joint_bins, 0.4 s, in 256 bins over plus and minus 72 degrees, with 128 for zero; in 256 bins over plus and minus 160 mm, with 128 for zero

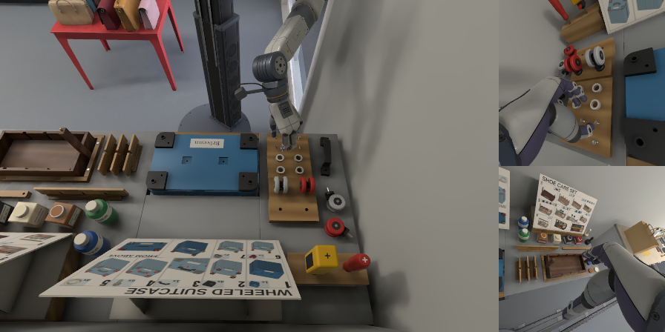R joints 114 10 -87 110 -102 95 -81, 446 68 466, 0 0 -100, 100 0 0, 96, tips 15 -12 123, 21 106 124, 4 106 125, -13 107 122, -28 104 102. L joints -52 28 34 122 9 -67 70, 204 555 76, 0 0 -100, -34 -94 0, 41, tips 15 -19 124, 24 -75 125, 6 -75 125, -10 -40 67, -22 -39 59. Torso joints 820. Base. Camera 618 762 723, -38 -30 -87, -63 78 1

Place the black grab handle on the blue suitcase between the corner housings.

128 128 128 128 128 128 128 255 128 128 128 128 128 128 128 128 128 128 128 128 128 128 128 141 126 144 110 128 104 147 110 128 128 128 128 128 128 128 128 128 128 128 128 128 128 128 128 128 128 128
